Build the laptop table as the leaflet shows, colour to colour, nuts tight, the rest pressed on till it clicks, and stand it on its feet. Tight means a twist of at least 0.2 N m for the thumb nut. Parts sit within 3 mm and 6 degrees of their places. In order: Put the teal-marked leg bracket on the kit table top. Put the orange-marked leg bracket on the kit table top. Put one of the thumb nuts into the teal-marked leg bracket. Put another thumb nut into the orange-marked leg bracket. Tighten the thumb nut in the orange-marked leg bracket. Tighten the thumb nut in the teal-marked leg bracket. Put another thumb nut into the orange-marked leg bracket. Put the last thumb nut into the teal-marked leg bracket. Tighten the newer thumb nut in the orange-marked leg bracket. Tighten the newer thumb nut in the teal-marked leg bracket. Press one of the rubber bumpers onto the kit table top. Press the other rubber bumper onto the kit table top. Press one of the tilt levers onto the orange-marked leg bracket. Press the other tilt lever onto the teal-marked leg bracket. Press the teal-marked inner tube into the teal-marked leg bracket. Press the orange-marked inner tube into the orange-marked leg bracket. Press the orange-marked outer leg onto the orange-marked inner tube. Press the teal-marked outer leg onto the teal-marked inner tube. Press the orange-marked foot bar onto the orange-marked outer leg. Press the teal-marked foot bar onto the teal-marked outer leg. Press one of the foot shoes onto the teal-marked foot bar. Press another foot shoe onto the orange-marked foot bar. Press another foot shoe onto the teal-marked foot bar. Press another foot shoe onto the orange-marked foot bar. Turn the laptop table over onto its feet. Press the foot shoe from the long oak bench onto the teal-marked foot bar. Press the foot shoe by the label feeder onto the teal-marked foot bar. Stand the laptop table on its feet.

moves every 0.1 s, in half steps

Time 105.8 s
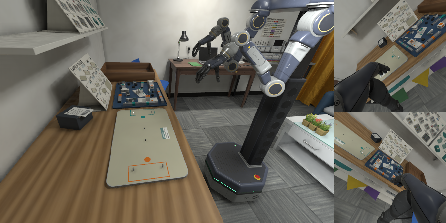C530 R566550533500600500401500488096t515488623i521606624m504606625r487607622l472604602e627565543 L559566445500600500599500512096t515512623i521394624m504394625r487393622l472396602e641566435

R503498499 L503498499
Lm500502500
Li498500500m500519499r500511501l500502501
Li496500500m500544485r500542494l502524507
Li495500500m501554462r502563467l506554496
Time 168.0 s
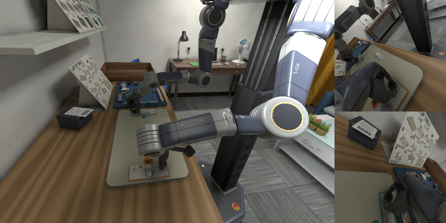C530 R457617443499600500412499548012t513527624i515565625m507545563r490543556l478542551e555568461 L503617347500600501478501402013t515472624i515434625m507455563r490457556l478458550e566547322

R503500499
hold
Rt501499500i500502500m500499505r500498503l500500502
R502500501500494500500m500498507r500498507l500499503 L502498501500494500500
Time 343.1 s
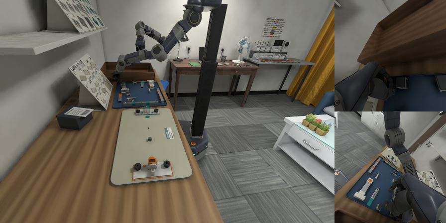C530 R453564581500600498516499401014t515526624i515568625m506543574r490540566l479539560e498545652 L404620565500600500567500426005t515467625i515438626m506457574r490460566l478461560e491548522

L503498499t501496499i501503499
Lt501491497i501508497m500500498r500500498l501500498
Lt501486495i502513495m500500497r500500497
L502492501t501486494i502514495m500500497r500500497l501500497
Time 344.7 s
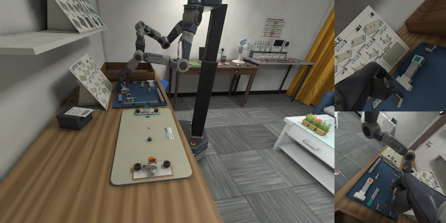C530 R453564581500600498516498401014t515526624i515568625m506543574r490540566l479539560e498545652 L429604515499600501600501500003t515465624i516440625m507455563r490458556l478459551e531565516

L557498390498450499500
L558498388498450499500
L559498389499450497500
L558500391499450497500
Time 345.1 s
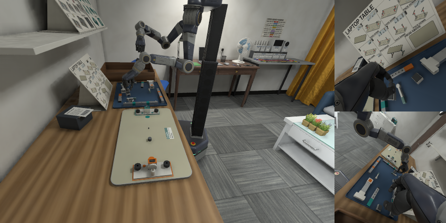C530 R453564581500600498516499401014t515526624i515568625m506543574r490540566l479539560e498545652 L442604490499600501592500538003t515465624i516440625m507455563r490457556l478458551e538568523

L557500390498452499500
L557502390498452499500e505500491
L557502390498450499500t502488496i501512496
L557502390500450500500t502489497i501510497
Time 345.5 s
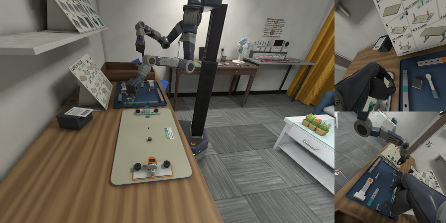C530 R453564581500600499516499401014t515526624i515568625m506543574r490540566l479539560e498545652 L452604468500600500575500567003t515465624i516440625m507455563r490457556l478458551e540568523

L556502391500450500500t502491497i501509497
L556502391498450499500t502489497i502510497
L556504391498450499500t502488496i502512496
L557506392498448499500t502486496i502513496
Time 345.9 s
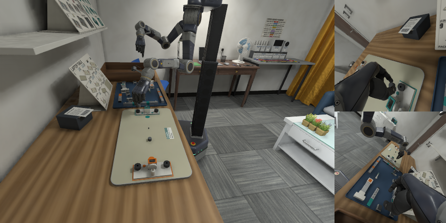C530 R453564581500600498516499401014t515526624i515568625m506543574r490540566l479539560e498545652 L465605443499600500544500590003t515465624i516439625m507455563r490457556l478458551e537566516

L557506392498448499500t502485495i502514495
L557506392498448499500e479476438
L556508391500446500500t500492497
L554514398500448500500
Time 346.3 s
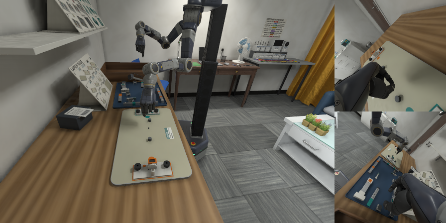C530 R453564581500600498516499401014t515526624i515568625m506543574r490540566l479539560e498545652 L477608418500600501504499600000t516457622i517447623m507455563r490457556l478458551e532561503

L538528432498464499500t499502502i499497502m499502512r500503510l501503509
L518538467498480499500
L508526490t499500502i499499502
Lt499498501i500502501
